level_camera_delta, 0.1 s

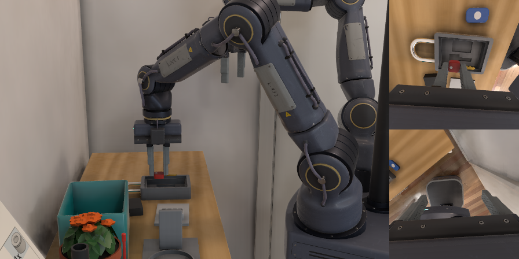R 113 228 1437, 0 100 0, 45 0 89, 110. L -88 409 1128, 0 100 0, 100 0 6, 23. Base. Camera 476, 0 26 96, 100 0 0

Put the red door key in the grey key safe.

R500500500500500500500 L500503500500500500477 B500500500
